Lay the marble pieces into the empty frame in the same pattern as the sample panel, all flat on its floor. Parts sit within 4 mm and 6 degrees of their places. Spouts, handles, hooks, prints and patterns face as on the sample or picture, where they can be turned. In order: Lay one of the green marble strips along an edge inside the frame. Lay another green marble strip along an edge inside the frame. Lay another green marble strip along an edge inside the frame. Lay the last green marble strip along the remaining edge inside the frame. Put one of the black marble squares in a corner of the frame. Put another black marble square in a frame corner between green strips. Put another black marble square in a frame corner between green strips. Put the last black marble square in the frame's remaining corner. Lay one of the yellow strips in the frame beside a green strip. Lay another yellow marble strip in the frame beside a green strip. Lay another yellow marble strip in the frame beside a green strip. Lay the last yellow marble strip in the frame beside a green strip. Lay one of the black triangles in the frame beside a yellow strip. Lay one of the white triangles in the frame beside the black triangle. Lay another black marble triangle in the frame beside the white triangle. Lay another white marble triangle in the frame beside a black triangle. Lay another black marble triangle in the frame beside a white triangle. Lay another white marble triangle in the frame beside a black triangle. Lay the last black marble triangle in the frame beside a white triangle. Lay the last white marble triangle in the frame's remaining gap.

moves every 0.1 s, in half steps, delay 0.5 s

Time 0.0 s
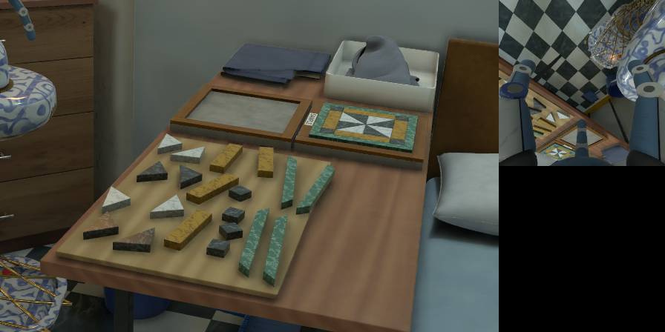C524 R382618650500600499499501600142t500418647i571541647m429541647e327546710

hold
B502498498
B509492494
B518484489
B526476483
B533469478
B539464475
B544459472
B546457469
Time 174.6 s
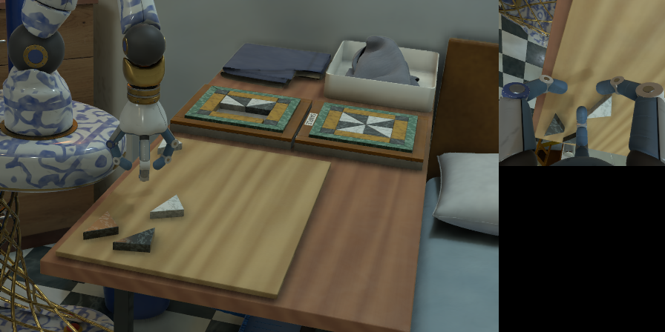C524 R461667602501600502594500465047t500468633i527516632m473515633e438550653

R491516468
R498510487
hold
hold
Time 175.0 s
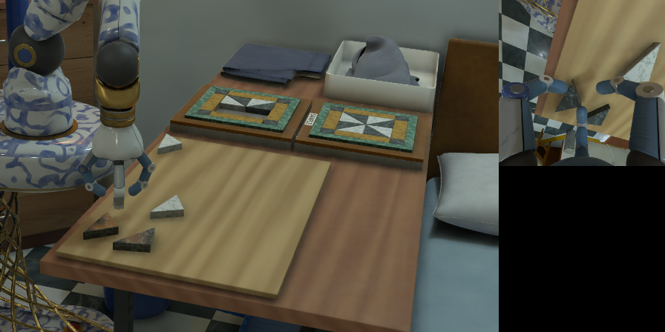C524 R453670577500600501595500468047t500468633i527516632m473515633e447558638

hold
hold
R499506499
R496514499
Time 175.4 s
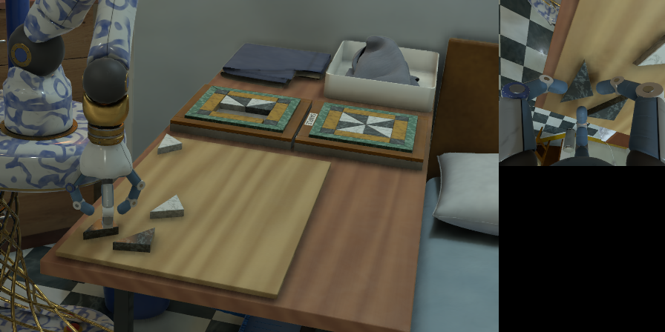C524 R452673571500600501595500469047t500468633i527516632m473515633e448560634

R497516500
R500514500t500502500i498498500m503498500
Rt500507500i493496500m508496500
Rt500511500i490494500m511494500
Rt500510500i490494500
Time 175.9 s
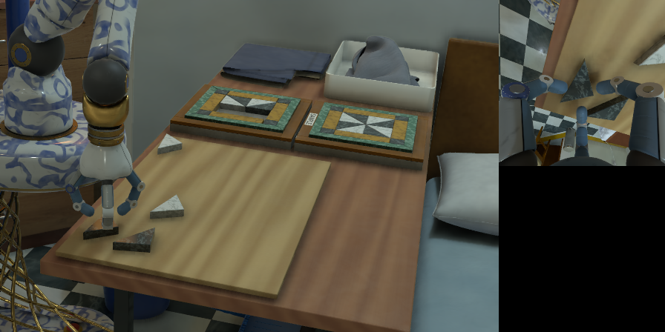C524 R451674570500600500595500469047t500468633i527516632m473515633e448560633

Rt500504500i499499500
Rt500500498i497498498m503498497
Rt500502497i494496496m506496495
Rt500504497i492495495m508495494
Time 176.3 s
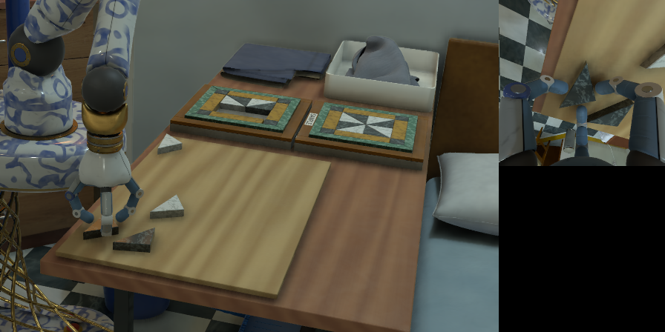C524 R451676570500600500595500469038t500472633i523514632m477513633e449561633

Ri493496495m507496495
R500496500
R500490500
R500480500
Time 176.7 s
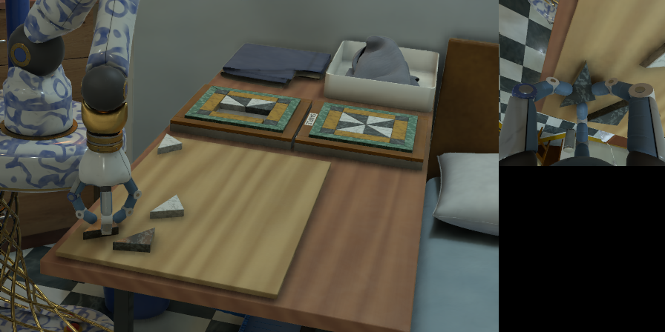C524 R451676570500600500595500469033t500475633i521512634m480512634e449561633

R506472503500498500500
R521460516500492500500
R536454532500482500500
R548466560500470500500
